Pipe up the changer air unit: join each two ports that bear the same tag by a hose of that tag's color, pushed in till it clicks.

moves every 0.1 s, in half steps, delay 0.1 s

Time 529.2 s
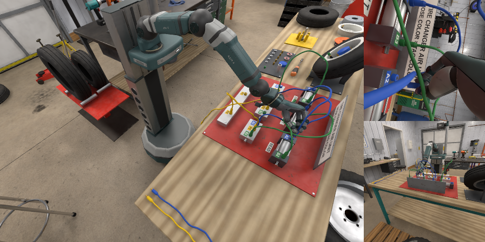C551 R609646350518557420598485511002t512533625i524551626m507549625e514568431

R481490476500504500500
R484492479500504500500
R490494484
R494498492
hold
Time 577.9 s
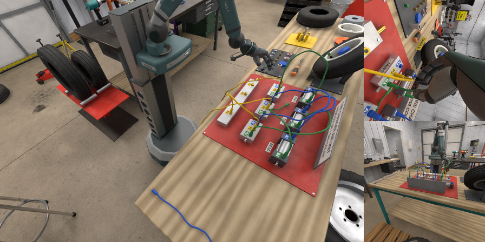C551 R602634442545564438580502560027t515526624i524568625m506568625e517522462

R399468511516510527500
R396480514518512534500
R395490513519514537500
R394496507520516538500
R396500493520524535500
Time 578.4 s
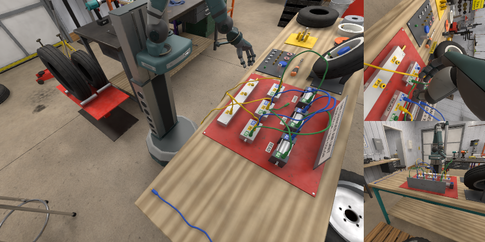C551 R574629447520582446583515553027t515526624i524568625m506568625e494508465

R399502474518530531500
R407502452516536524500
R414504432514542517500
R422506415512548510500
R430504406509550505500
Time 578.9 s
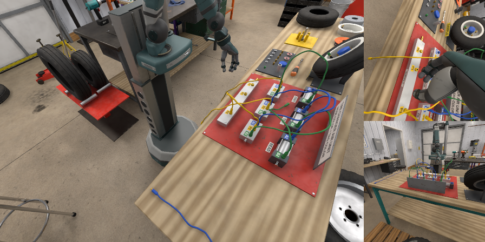C551 R549630437487590458592527530027t515526624i524568625m506568625e480504465

R433504400507550501500
R436504406505548497500
R457502437503532497500
R479502469
hold
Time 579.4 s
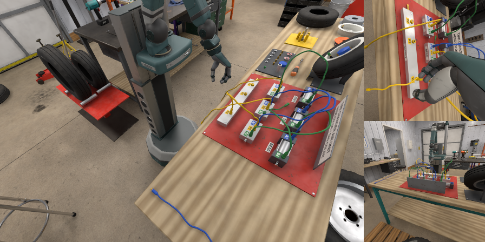C551 R535630419475592471597525497027t515526624i524568625m506568625e476503461

R498500493
R493500489500504500500
R471502460501520498500
R448504429504540495500
R433504409504548493500
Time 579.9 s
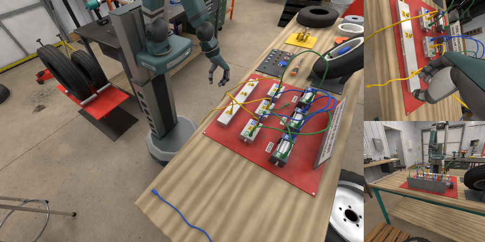C551 R531631413473593474596524487027t515526624i524568625m506568625e476503460

R427504404499550492500
R426504405496550489500
R425504407493548486500
R422504407490546487500
R420504406489546485500
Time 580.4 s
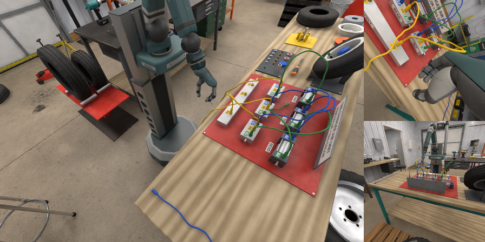C551 R513632391474595485583515446027t515526624i524568625m506568625e474504453

R420506406489544485500
R423506405488542487500t500504500i500496500m500496500
R427508404488540487500
R430510403489538488500t500504500i500496500m500496500
R434512402492536488500t500504500i500496500m500496500
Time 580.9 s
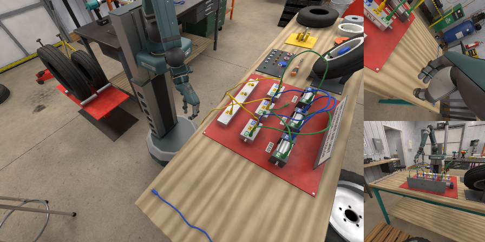C551 R495634367481597485558499418021t515529624i524565625m506565625e472507442

R437512399492532488500i500496500m500496500
R441514397492530488500t500503500i500496500m500496500
R444516397493528489500t500503500i500496500m500495500
R445516398495528488500t500503500i500496500m500496500
R447516399495526488500t499504500m500497500
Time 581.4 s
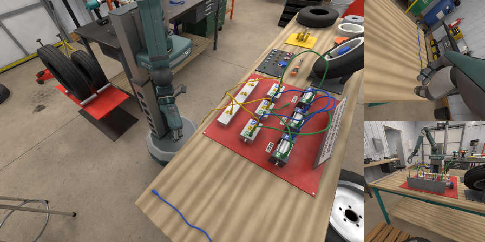C551 R481638341487598485532490406010t516533624i524559625m506559625e468515425

R448516398495524488500i500498500
R448516398495524488500t500504499i500498499m500498499
R448516398493522489500t500502500i500499500m500499500
R448516401493522489500t501506498i499497499m500497499
R451514406493520489500t501513495i499494498m499494497
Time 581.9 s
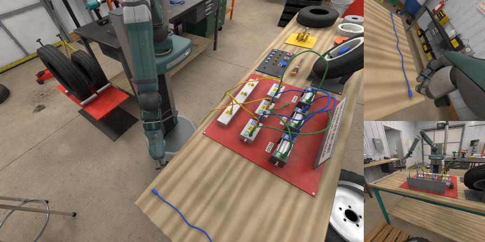C551 R468642314494599484510484402003t515538624i524556625m506556625e464527410

R457514418495516490500t500502500i500499500m500499500
R468510436495512493500t499495502i501503501m500503501
R477506456497508495500
R488502477
R497500492498502499500
